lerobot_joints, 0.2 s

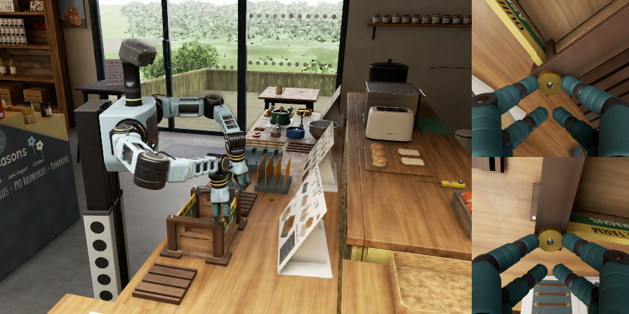R joints 91 66 -106 125 -103 75 155, 401 -235 950, 9 0 -100, 7 100 0, 21, tips 18 -18 131, 19 19 131, -19 10 128, -19 -11 128. L joints 90 19 -103 93 -95 79 -155, 460 30 950, 6 6 -100, -63 77 0, 21, tips 19 18 131, 19 -19 131, -19 -10 129, -19 10 129. Torso joints 757. Base. Camera 449 -1539 1676, 0 94 -35, 100 0 0
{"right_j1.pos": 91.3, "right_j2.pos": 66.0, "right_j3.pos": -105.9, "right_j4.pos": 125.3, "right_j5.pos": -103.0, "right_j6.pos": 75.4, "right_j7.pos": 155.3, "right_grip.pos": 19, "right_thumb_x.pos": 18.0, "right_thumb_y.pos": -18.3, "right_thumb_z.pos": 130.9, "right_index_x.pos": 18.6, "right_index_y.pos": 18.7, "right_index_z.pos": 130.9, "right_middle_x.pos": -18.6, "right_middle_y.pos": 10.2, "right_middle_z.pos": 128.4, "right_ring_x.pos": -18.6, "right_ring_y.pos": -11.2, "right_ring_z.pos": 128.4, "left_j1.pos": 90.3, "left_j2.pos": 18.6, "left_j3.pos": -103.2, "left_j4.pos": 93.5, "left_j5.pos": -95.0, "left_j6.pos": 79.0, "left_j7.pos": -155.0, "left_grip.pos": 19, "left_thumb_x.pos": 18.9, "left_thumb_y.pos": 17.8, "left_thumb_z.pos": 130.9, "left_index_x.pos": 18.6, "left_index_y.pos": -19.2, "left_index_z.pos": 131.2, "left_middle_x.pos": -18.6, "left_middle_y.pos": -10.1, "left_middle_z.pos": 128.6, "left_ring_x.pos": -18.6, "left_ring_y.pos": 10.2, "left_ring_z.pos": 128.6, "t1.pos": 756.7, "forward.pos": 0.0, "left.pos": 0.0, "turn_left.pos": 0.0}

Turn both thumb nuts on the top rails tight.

{"right_j1.pos": 90.7, "right_j2.pos": 66.1, "right_j3.pos": -105.2, "right_j4.pos": 125.3, "right_j5.pos": -103.4, "right_j6.pos": 76.6, "right_j7.pos": 166.7, "right_grip.pos": 6, "right_thumb_x.pos": 18.1, "right_thumb_y.pos": -12.5, "right_thumb_z.pos": 129.1, "right_index_x.pos": 18.6, "right_index_y.pos": 9.3, "right_index_z.pos": 128.0, "right_middle_x.pos": -18.6, "right_middle_y.pos": 10.0, "right_middle_z.pos": 128.3, "right_ring_x.pos": -18.6, "right_ring_y.pos": -10.8, "right_ring_z.pos": 128.0, "left_j1.pos": 90.5, "left_j2.pos": 18.8, "left_j3.pos": -103.3, "left_j4.pos": 93.7, "left_j5.pos": -95.4, "left_j6.pos": 77.9, "left_j7.pos": -166.5, "left_grip.pos": 5, "left_thumb_x.pos": 18.6, "left_thumb_y.pos": 12.9, "left_thumb_z.pos": 129.5, "left_index_x.pos": 18.6, "left_index_y.pos": -11.1, "left_index_z.pos": 128.3, "left_middle_x.pos": -18.6, "left_middle_y.pos": -10.5, "left_middle_z.pos": 128.0, "left_ring_x.pos": -18.6, "left_ring_y.pos": 10.6, "left_ring_z.pos": 128.0, "t1.pos": 756.8, "forward.pos": 0.0, "left.pos": 0.0, "turn_left.pos": 0.0}
